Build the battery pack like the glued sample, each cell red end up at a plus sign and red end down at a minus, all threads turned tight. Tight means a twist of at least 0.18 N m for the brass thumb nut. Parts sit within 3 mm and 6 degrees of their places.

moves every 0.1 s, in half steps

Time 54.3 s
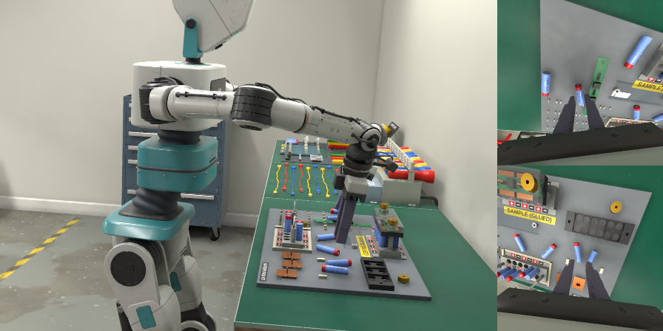C511 R564617620489598515500516401029e508535577 L579629731464593488530500405023e537558773

R515546461486520529500
R508544475488520527500
R503534486488518523500
R498520494489516519500
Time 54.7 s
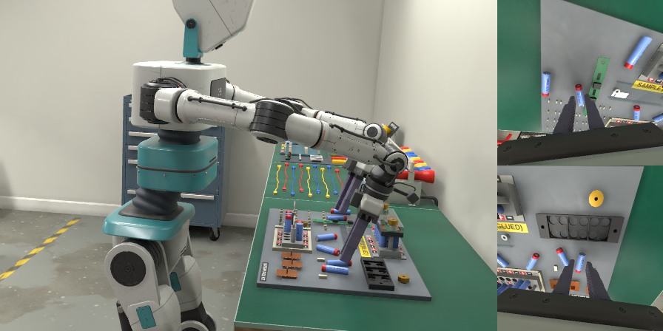C511 R566627613469595510483505402029e517544591 L579629731464593488530500405023e537558773

R498508498495510510500
hold
hold
hold
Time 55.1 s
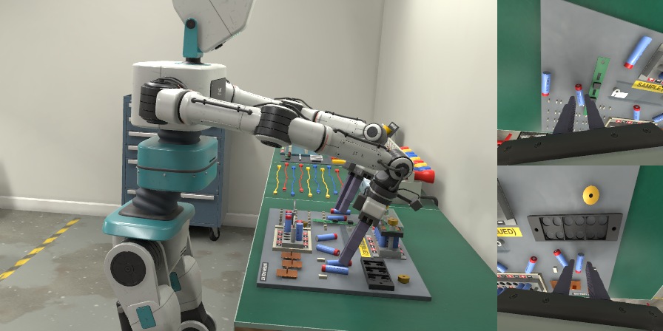C511 R566629612463593509477500403029e519546595 L579629731464593488530500405023e537558773

L502518500
L502536500
L502534500
L502522500
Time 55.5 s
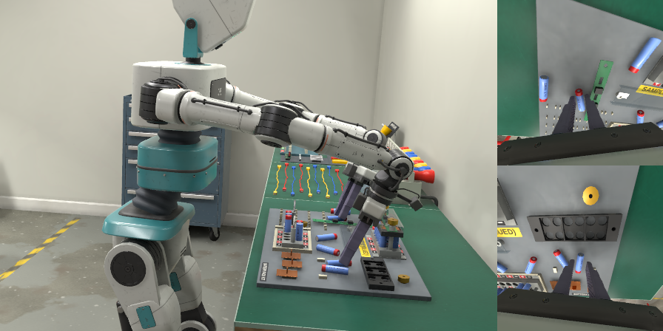C511 R566629612463593509477500403029e519546595 L579634731464593488530500405023e537560771

L500510500
hold
L500500502502500498477
hold
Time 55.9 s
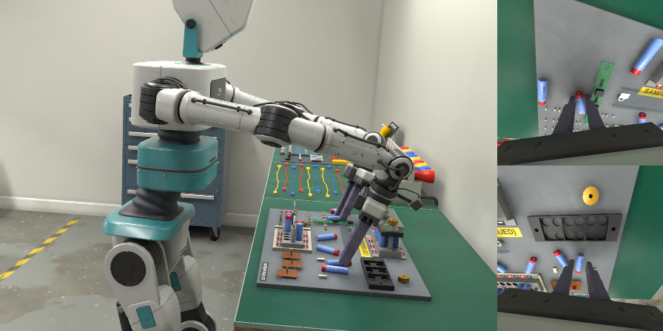C511 R566629612464593509477500403029e519546595 L579636731464593489530500405023e536560771

L500500500500500500500
hold
hold
hold
L500498500
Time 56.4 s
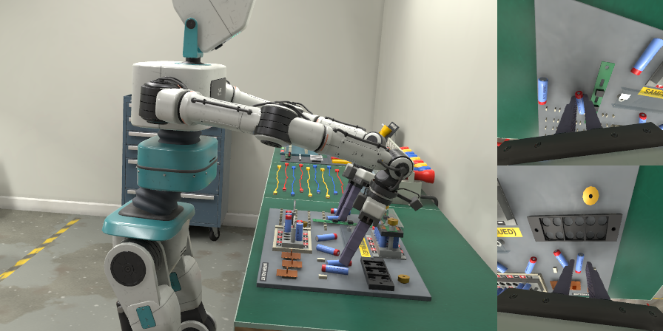C511 R566629612464593509477500403029e519546595 L579636731465593489530500405017e536560771

L500484500
L502470502500498500500
L515466517500486500500
L529474534500472500500
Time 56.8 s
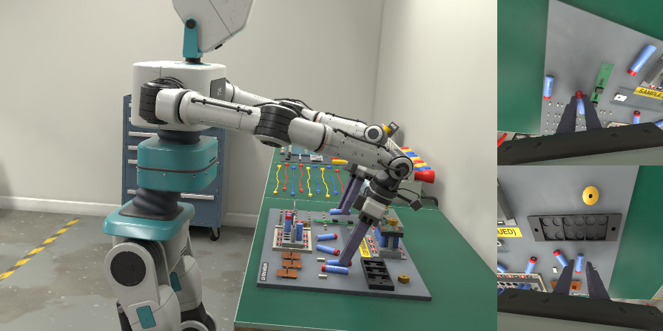C511 R566629612464593509477500403029e519546595 L581630734466593486537500407017e536558773

L535498541498466500500
L533522538500468500500
L520522521500482500500
L506508506
